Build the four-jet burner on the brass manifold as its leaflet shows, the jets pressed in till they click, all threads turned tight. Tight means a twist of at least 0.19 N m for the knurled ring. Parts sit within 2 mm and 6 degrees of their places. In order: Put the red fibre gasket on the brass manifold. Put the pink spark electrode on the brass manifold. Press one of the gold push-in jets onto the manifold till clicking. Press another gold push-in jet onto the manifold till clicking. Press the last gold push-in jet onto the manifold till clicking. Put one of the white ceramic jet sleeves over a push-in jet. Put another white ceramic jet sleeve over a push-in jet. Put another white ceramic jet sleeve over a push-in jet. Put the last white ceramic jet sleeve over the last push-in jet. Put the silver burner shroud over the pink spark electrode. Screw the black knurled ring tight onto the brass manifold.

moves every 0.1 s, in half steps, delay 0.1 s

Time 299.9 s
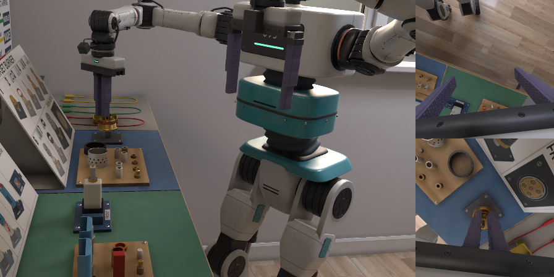C519 R432602578500600499416500555014e451533651 L529556469500600500568500427128e600509458

R501496498
R502484497
R505474491e498484492
R516474470
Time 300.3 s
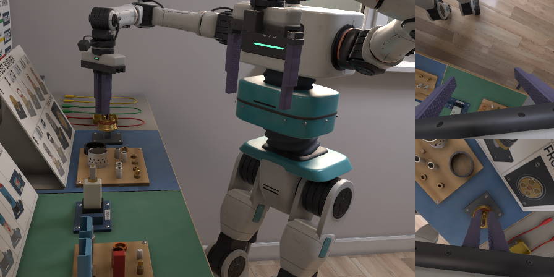C519 R432599578500600500416500555014e451531651 L529556469500600500568500427128e600509458

R529480445
R538490427
R541496417
R544500412
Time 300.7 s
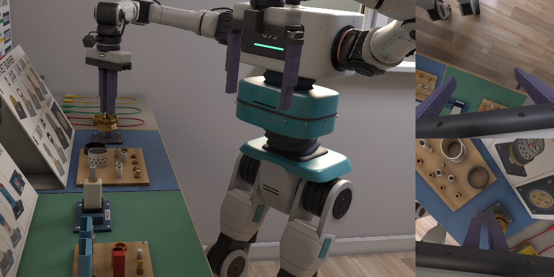C519 R440596563500600500416500555014e447529637 L529556469500600500568500427128e600509458

R546504413
R546506413
R543506414
R543510414
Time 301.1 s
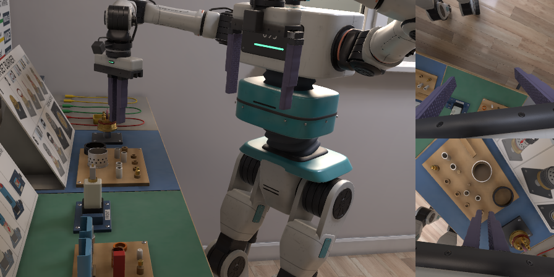C519 R450597543500600500416500555014e445528618 L529556469500600500568500427128e600509458

R544514412
R545516415e513500410
R544520417e518502413
R543528418e522512417
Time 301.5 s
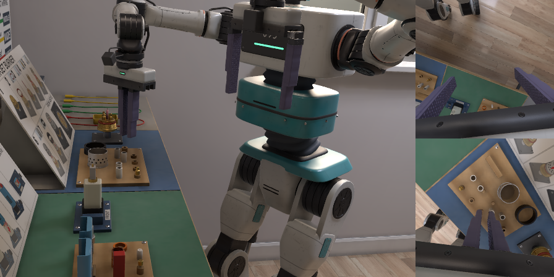C519 R461601524500600500416500555014e448528598 L529556469500600500568500427128e600509458

R539534425e525518424
R529538445e521518447
R515538467
R506524487
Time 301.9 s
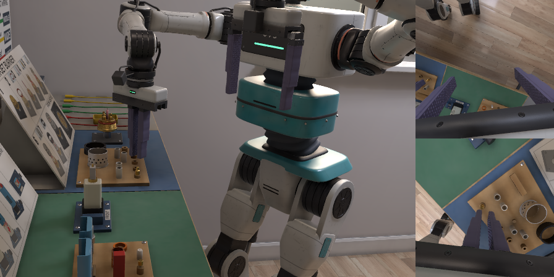C519 R467609512500600500416500555014e453533585 L529556469500600500568500427128e600509458

hold
hold
R500498500500500500500
hold
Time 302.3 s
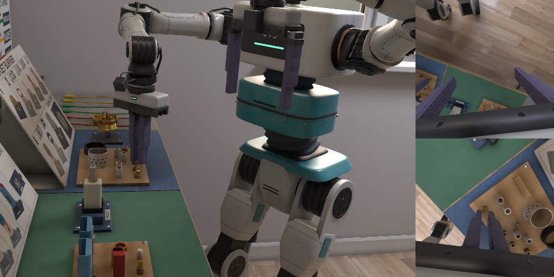C519 R467610511500600500416500555014e453533585 L529556469500600500568500427128e600509458

R500502500
R500512500
R501522503
R502522501
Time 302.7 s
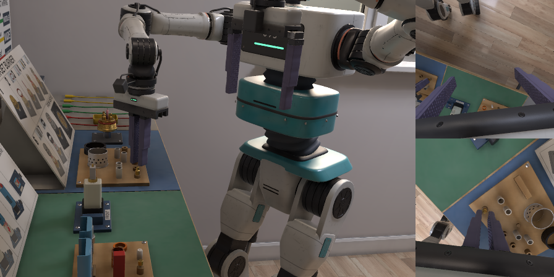C519 R468612511500600500416500555014e453534585 L529556469500600500568500427128e600509458

R500518500
R500510500
hold
hold
